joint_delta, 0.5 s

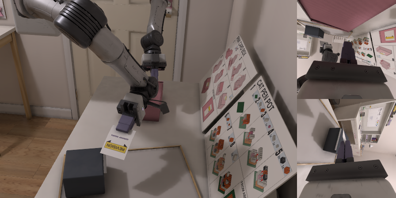R joints 99 48 -146 104 64 -108 76, 404 -504 953, -24 -90 -36, -8 -35 93, 0. L joints 90 7 -122 98 -140 16 56, 463 -147 943, 16 -72 -67, 97 25 -3, 0. Torso joints 472. Base. Camera 547 -1200 1473, -9 86 -51, 99 12 3

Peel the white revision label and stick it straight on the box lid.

R479505496693224462460501 L500500500500500500500500 B500500500
